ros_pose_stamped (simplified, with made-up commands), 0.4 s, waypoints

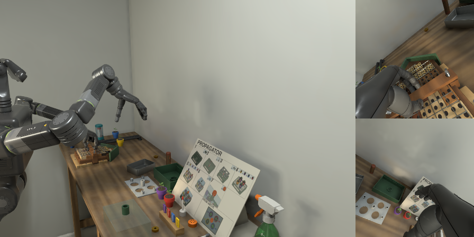R 524 -140 383, 0 0 -100, 100 9 0, 96, tips 15 -12 123, 21 106 124, 4 106 125, -13 107 122, -28 104 102. L 345 417 73, 3 -4 -100, -98 -18 -3, 20, tips 15 -27 124, 24 -62 126, 6 -62 126, -10 -43 56, -22 -42 51. Base. Camera 364 -1448 713, 27 93 -25, 96 -28 -1
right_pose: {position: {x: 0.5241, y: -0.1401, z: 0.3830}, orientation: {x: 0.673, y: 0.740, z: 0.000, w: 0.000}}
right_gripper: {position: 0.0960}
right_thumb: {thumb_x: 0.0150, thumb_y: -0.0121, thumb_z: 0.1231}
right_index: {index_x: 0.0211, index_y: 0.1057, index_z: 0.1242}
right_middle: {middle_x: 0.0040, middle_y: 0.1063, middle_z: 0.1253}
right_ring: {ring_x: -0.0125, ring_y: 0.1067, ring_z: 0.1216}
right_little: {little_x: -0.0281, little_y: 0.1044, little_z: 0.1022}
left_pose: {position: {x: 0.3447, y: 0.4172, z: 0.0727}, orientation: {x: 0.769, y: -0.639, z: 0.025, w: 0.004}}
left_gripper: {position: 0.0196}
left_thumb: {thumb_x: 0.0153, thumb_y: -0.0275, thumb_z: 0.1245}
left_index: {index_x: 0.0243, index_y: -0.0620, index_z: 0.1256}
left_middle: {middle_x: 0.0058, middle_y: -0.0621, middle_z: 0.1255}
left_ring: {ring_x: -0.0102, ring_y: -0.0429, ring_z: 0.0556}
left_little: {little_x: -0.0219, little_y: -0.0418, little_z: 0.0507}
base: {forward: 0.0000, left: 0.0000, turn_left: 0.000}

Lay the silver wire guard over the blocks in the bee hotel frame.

right_pose: {position: {x: 0.5245, y: -0.1401, z: 0.3829}, orientation: {x: 0.673, y: 0.740, z: 0.000, w: 0.000}}
right_thumb: {thumb_x: 0.0149, thumb_y: -0.0120, thumb_z: 0.1231}
left_pose: {position: {x: 0.3450, y: 0.4172, z: 0.0708}, orientation: {x: 0.768, y: -0.639, z: 0.025, w: 0.005}}
left_gripper: {position: 0.0243}
left_thumb: {thumb_x: 0.0153, thumb_y: -0.0246, thumb_z: 0.1245}
left_index: {index_x: 0.0242, index_y: -0.0649, index_z: 0.1257}
left_middle: {middle_x: 0.0058, middle_y: -0.0648, middle_z: 0.1256}
left_ring: {ring_x: -0.0106, ring_y: -0.0424, ring_z: 0.0560}
left_little: {little_x: -0.0213, little_y: -0.0413, little_z: 0.0517}
base: {forward: -0.0001, left: 0.0000, turn_left: 0.000}
